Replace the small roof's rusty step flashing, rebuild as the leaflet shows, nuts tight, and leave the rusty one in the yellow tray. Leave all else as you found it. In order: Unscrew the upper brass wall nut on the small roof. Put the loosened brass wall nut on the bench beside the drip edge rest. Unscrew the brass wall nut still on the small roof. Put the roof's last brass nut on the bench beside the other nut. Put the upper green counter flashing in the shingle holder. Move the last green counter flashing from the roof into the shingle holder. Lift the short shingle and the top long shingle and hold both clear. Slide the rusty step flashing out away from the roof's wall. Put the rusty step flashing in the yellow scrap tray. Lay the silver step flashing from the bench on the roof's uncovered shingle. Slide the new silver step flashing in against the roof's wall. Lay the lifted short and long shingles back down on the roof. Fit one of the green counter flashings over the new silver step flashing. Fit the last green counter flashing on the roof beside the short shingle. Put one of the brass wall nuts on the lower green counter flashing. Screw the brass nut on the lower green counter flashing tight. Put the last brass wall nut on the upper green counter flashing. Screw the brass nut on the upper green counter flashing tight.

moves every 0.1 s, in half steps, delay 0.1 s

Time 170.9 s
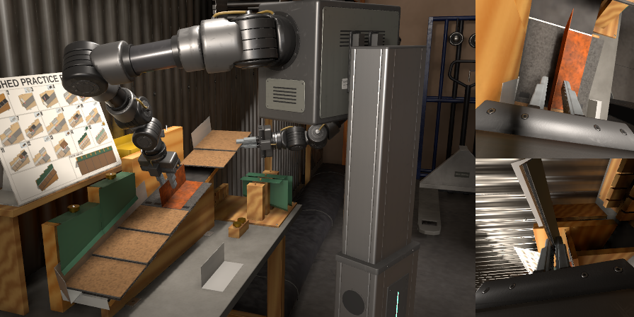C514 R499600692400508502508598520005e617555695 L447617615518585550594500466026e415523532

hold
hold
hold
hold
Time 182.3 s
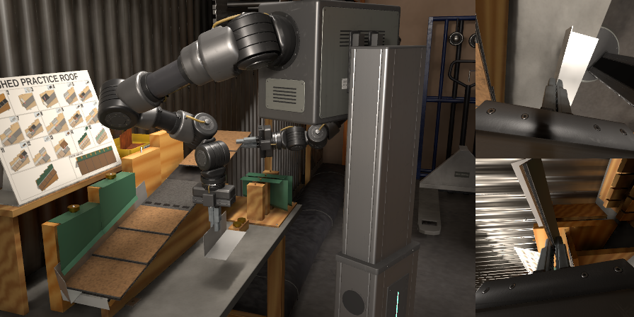C514 R499600692400508502508598520005e617555695 L484634577502600508595500467001e426544556

L494388540515502494500
L472410553511502495500
L444444569506500497500
L422474580
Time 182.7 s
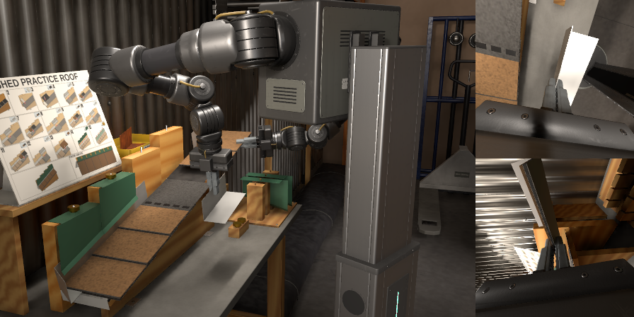C514 R499600692400508502508598520005e617555695 L482611586507598518594500466001e421524558

L412492582e486476468
L410500582e492478485
L412502582
L423504574
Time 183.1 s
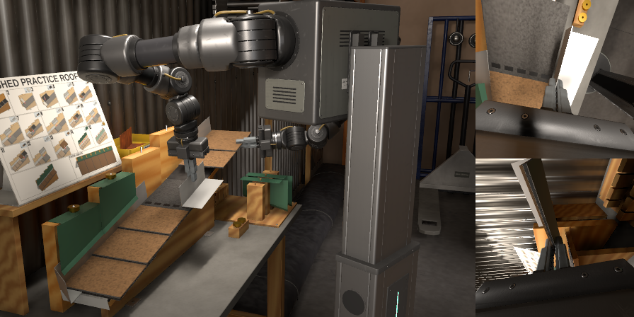C514 R498600692400508502508598520005e617555695 L464608604508598519594499466001e418518551

L438506566
L454508552
L471508534502500500500
L488504516
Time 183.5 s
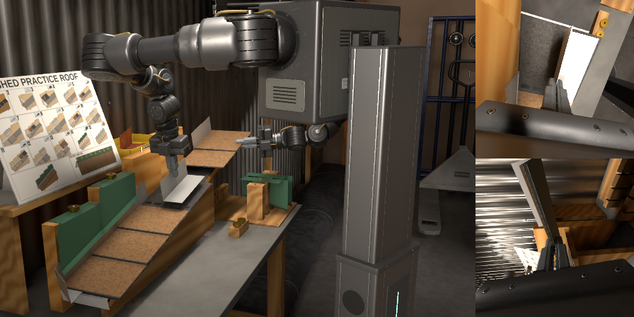C514 R499600692400508502508598520005e617555695 L450610618508598519594499466001e419517555

L497500506
hold
hold
hold
